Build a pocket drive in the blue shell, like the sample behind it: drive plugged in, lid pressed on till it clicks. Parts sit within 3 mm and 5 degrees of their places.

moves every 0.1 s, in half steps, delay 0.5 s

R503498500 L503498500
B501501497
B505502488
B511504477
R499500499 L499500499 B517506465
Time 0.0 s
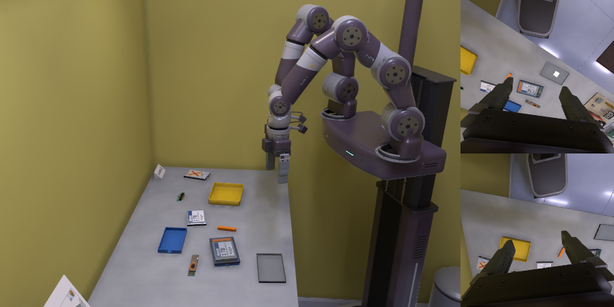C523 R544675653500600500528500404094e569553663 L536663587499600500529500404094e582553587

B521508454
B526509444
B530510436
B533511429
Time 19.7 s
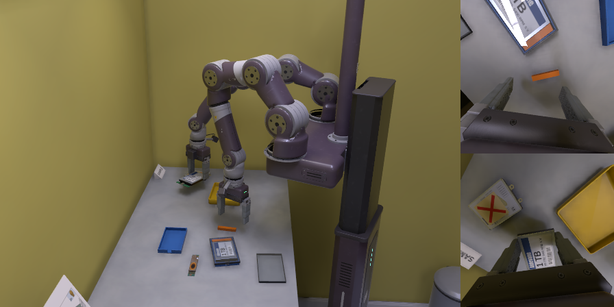C523 R469717697500600500577500436069e513607686 L503717614499600500419499559094e492592624

B500500501
B499501507
B497502518
B495503532
B492504544
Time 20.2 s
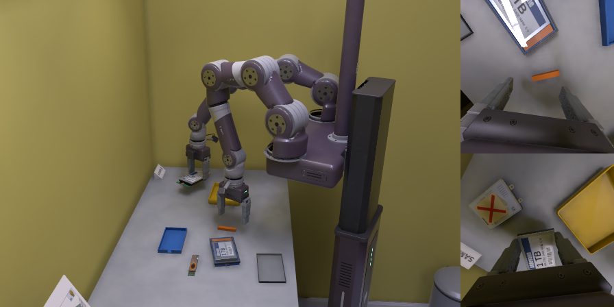C523 R469717697500600500577500436069e514607686 L503717614499600500419500559094e491592624

B490506555
B489507564
B488507572
B487507576
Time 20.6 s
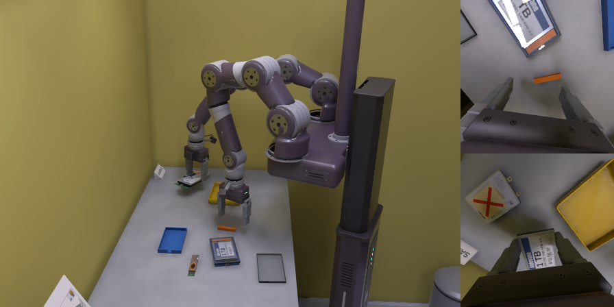C523 R465717689500600499581500441069e511607681 L504717608499600500415500553094e492592619

B487508578
B487508577
B487507574
B488507569
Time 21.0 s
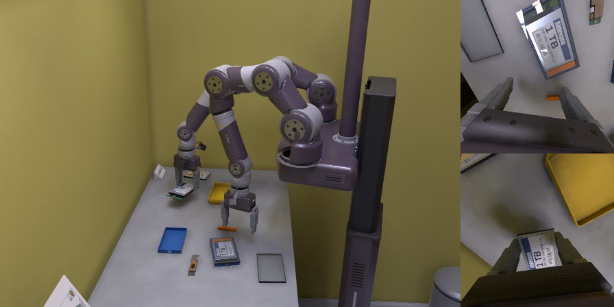C523 R457717660500600500591500458069e504607664 L511717589500600500407500536094e496592599

B490506561
B492505551
B493504540
B495503527
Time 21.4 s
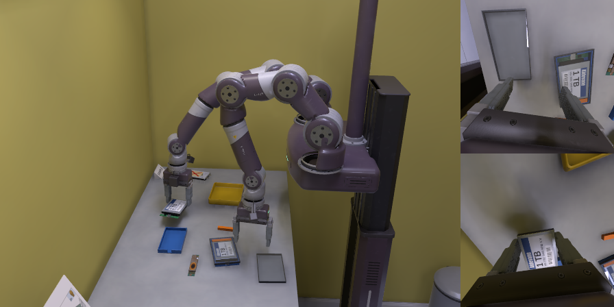C523 R454717631500600500597500477069e499607641 L521717572500600500401500517094e507592576

B498501514
hold
hold
hold
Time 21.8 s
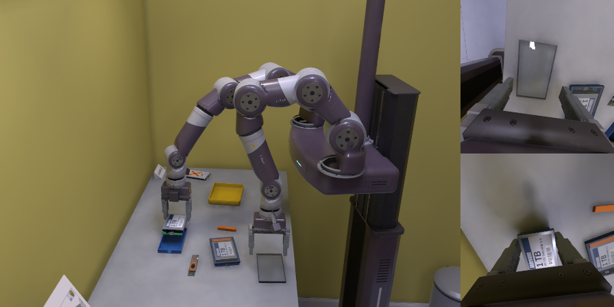C523 R457717606500600500600500493069e499608625 L533717559500600500400500500094e516592561

hold
hold
hold
hold
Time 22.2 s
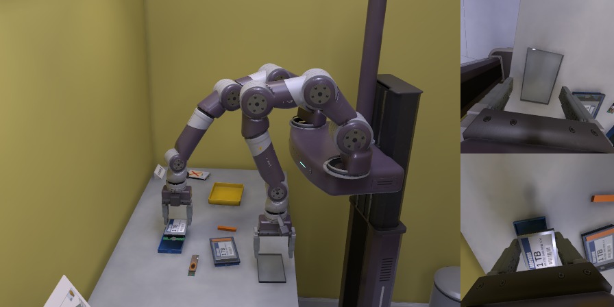C523 R457718605500600500600500494069e499608622 L533717559500600500400500499094e518592559

hold
hold
hold
hold
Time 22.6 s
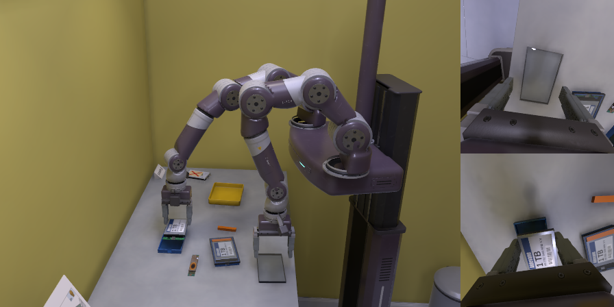C523 R457717605500600500600500494069e499607622 L534717559500600500400500499094e518592559

R494504503506500500500
R487512504511502500500
R487520504511502500500
R491522502507500502500
R497520503
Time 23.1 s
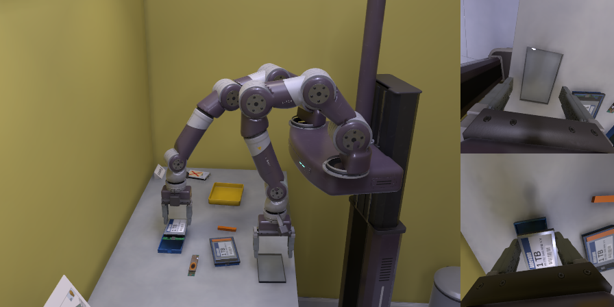C523 R457717605500600500600500494069e499607622 L533717559500600500400500499094e518592559

R501516501
R501514501500500500500
R501512501
R501510501
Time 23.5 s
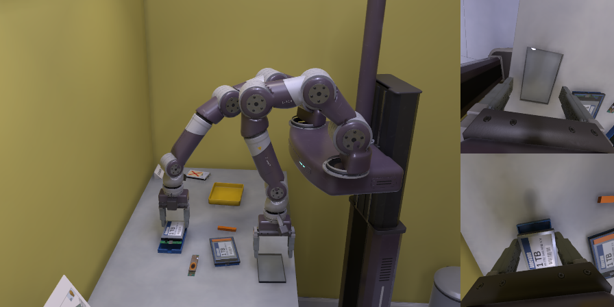C523 R454722605501600507600500494069e499614620 L533717559500600500400500499094e518592559

R501506499
R502502496
R503498492501500501500
R502496490506500500500
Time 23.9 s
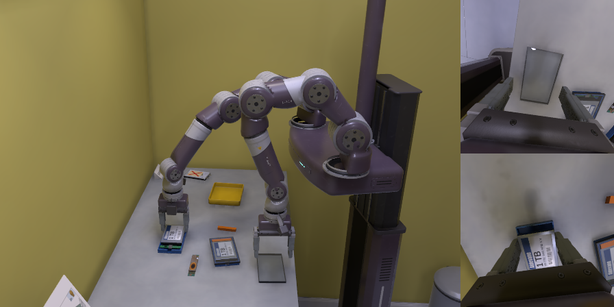C523 R454725605501600507600500494069e499618620 L534717559500600500400500499094e518592559

R500494492507500499500
hold
R501498499501500501500
hold
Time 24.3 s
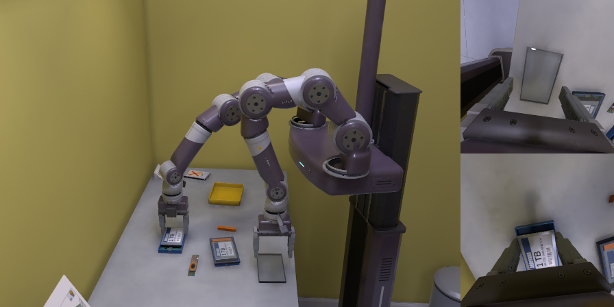C523 R454726605500600508600500494069e499620620 L533717559500600500400500499094e518592559

hold
hold
R501498501500500500510 L501510501
L503520503
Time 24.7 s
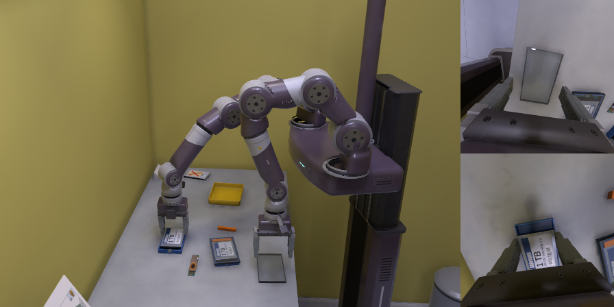C523 R454726603501599511600500494069e499621618 L533717559500600500400500499094e518592559

R503494500 L503524503500502500500
R503490500 L503522503
R503478500 L504512502
R504466502499498499491
